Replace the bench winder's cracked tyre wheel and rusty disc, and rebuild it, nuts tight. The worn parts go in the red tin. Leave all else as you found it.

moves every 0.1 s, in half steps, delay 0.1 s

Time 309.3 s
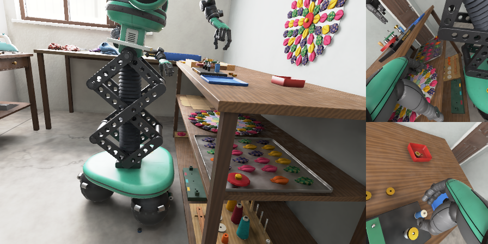C518 R548492540500600501577500436036t515521624i524572625m507572626r490540566l478539559e528414481 L473546632515594469458534584096t515512623i521394624m504394625r487393622l472396602e400492614

R515486378498438501500e433498324 L500500500
R512490382498438501500e410520323
R509494385498438501500e389546334
R502498394499438498500e372572351
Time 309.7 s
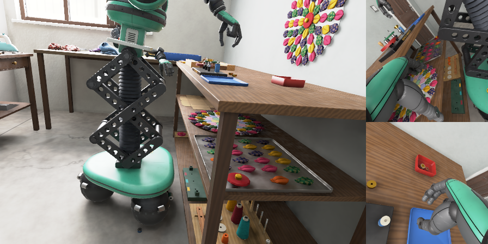C518 R551490514499600500598501479036t515521624i524572625m507572626r490540566l478539559e513413443 L473546632515594469458534584096t515512623i521394624m504394625r487393622l472396602e400492615

R497502408499438498500
R492506421499436498500
R487514440498438501500
R485514461497444499500
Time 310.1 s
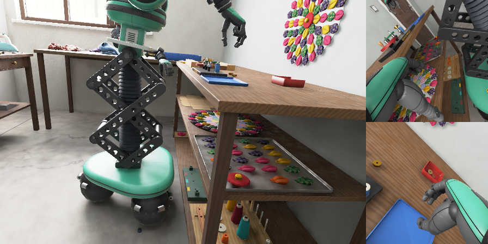C518 R550490495500600501596500526036t515521624i524572625m507572626r490540566l478539559e485432417 L473546632515594469458534584096t515512623i521394624m504394625r487393622l472396602e400492614

R491510480499466498500
hold
hold
hold
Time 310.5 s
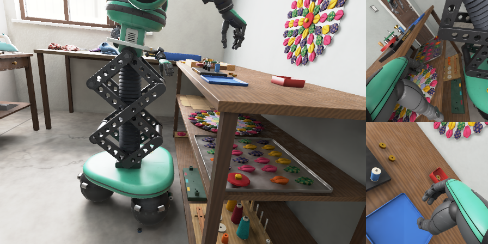C518 R548492492501600500589499546036t515521624i524572625m507572626r490540566l478539559e473442413 L473546632515594469458534584096t515512623i521394624m504394625r487393622l472396602e400492615

B498500500
B491500500
B481500500
B471500500
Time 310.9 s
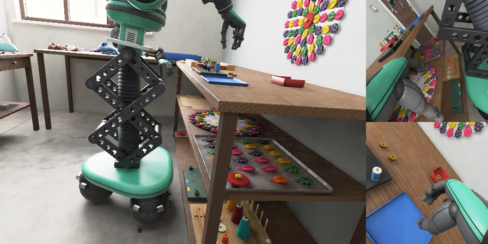C518 R547493492500600500589500546036t515521624i524572625m507572626r490540566l478539559e472442413 L471546632515594469458534584096t515512623i521394624m504394625r487393622l472396602e398492614

B462500500
B454500500
B447500501
B442500501
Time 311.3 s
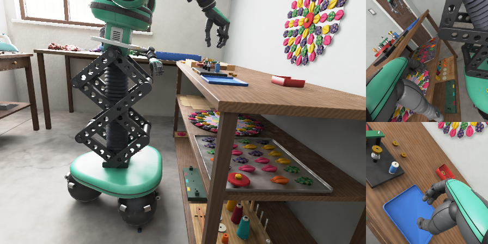C518 R528492490500600500589500545036t515521624i524572625m507572626r490540566l478539559e456442412 L453546630515594469458534584096t515512623i521394624m504394625r487393622l472396602e382492613

B438500500
B434500500
B432500500
B432500501
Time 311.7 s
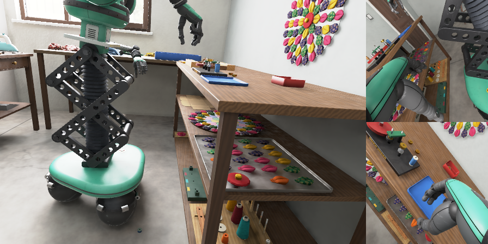C518 R500492488500600500589500546036t515521624i524572625m507572626r490540566l478539559e430442409 L425546627515594469458534584096t515512623i521394624m504394625r487393622l472396602e355492610

B434500501
B437500500
B441500500
B446500500
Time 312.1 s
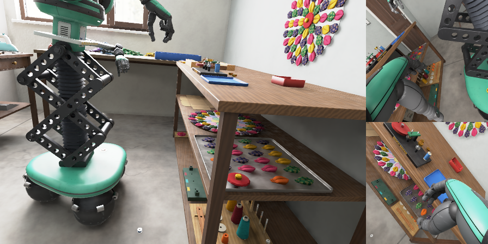C518 R472492485500600500589499546036t515521624i524572625m507572626r490540566l478539559e401442406 L396546625516594469458534584096t515512623i521394624m504394625r487393622l472396602e326492608

B453500500
B461500500
B470500501
B479500500
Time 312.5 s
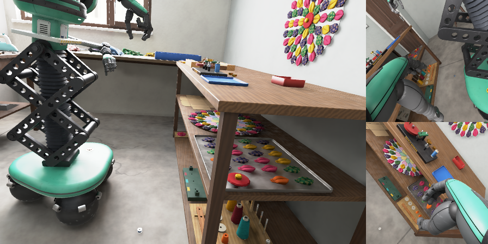C518 R452492483501600500589499546036t515521624i524572625m507572626r490540566l478539559e380442404 L376546623516594469458534584096t515512623i521394624m504394625r487393622l472396602e305492606

B489500500
hold
hold
hold
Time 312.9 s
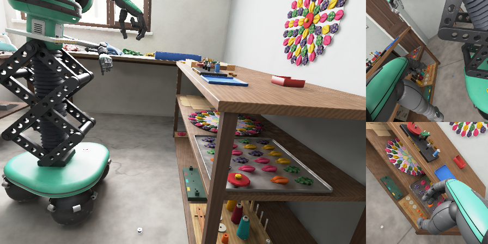C518 R448492483501600500589499546036t515521624i524572625m507572626r490540566l478539559e374442404 L372546623516594469458534584096t515512623i521394624m504394625r487393622l472396602e299492605

hold
hold
hold
hold
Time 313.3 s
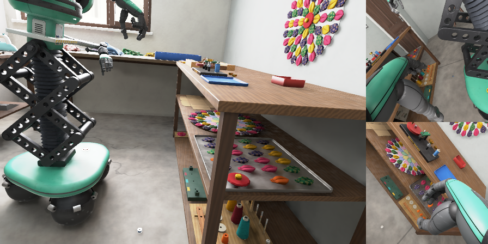C518 R448492483500600500589500546036t515521624i524572625m507572626r490540566l478539559e374442404 L372546623516594469458534584096t515512623i521394624m504394625r487393622l472396602e300492605

hold
Lt505497501i500497499m500499500
Lt534476501i501487494m500492499r500497499
Lt557446489i503478488m500478495r499488496l498496497
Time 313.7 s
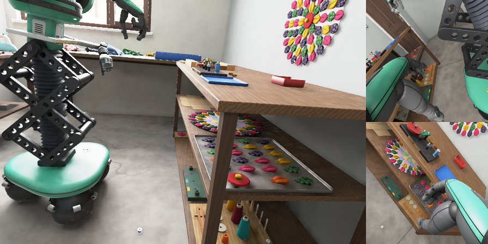C518 R448492483500600500589500546036t515521624i524572625m507572626r490540566l478539559e374442404 L372546623515594469458534584096t518510624i521393624m504393625r487393622l472396602e299492605

Lt553420469i505468477m500465486r497476488l494493495
Lt516411454i504474479m500468484r496472484l491487489
Lt485433461i503485486m500480486r497480487l490484486
Lm501490491r498490492l493489489
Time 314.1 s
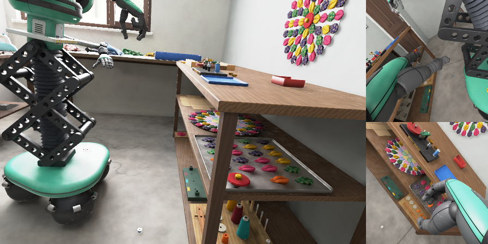C518 R448492483500600500589500546036t515521624i524572625m507572626r490540566l478539559e374442404 L372546623515594469458534584047t578420587i526360601m504356611r484366608l466388597e299492605

Lt487488493i501497496m501493493r499495494
Lt493496498i500498497r499496495l499497496
Rt505502500i500505501m500501500 Lm500497497r499495494l499495494
Rt529516498i502524499m500512502r500499507l501500501 Ll499495494
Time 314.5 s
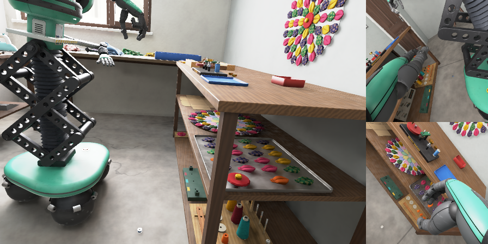C518 R448492483500600500589500546036t515521624i524572625m507572626r490540566l478539559e374442404 L372546623515594469458534584030t557397575i527357597m505347603r483358600l461382591e299492605

Rt548537486i502546491m499535503r499507532l500500516 Lt500499499
Rt547555469i502555480m498564488r494547553l493521540
Rt521562456i501546475m498565476r493592533l481562537
Rt495551461i500524482r494592503l480579510
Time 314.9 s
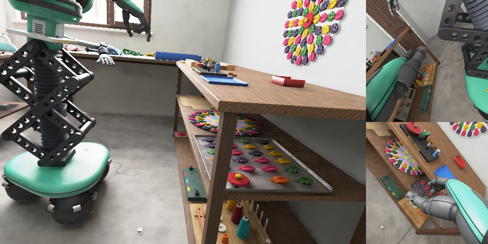C518 R448492483500600500589500546045t569563605i526625613m506622624r488562613l477547590e374442404 L372546623515594469458534584030t556396574i527357597m505347602r482355597l461379588e299492605

Rt487529477i500510490m499517486l487559490
Rt489512492i500505495m499506493l497528483
Rt493503500r500508492l501509492
Ri500502498r500506493l501505495
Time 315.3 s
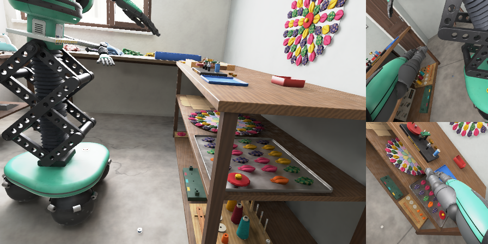C518 R448492483500600500589500546030t559603574i526643598m504652603r483639603l460619588e374442404 L372546623515594469458534584030t556396574i527357597m505347602r482355597l461379588e299492605

R502502499500502500500t498501500i500501498
R506506498501504502500r500502498l500501499
R509510496502506504500i500501498
R514512496502508504500
